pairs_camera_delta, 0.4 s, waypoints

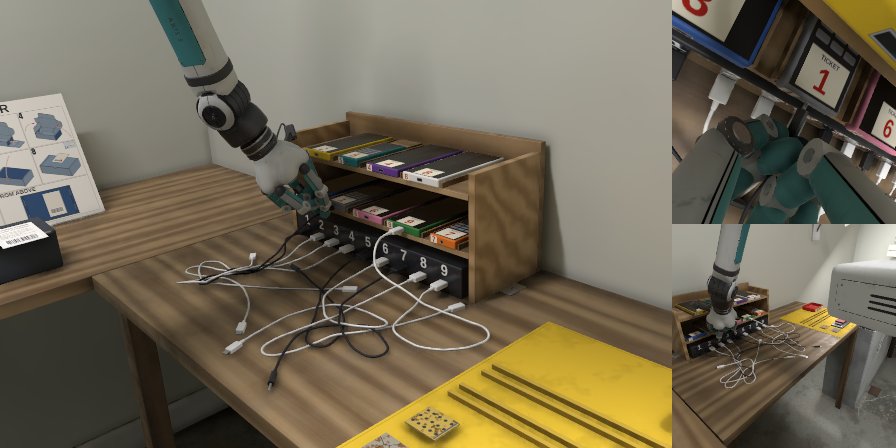R -30 -24 1165, 60 68 43, 30 30 -90, 7, tips 0 -9 146, -20 7 92, 5 10 147, 16 1 116, 11 -9 118. Base. Camera 459, -7 -94 -34

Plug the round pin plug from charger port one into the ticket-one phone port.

position x=+3 y=-1 z=+2 rotation rx=-0.1 ry=+0.1 rz=-0.3 grip=-7 thumb thumb_x=+0 thumb_y=+4 thumb_z=-3 index index_x=+0 index_y=+0 index_z=+1 middle middle_x=-1 middle_y=-6 middle_z=-3 ring ring_x=-1 ring_y=-6 ring_z=-4 little little_x=+3 little_y=+4 little_z=-4 | base forward=+0 left=+0 turn_left=+0.0
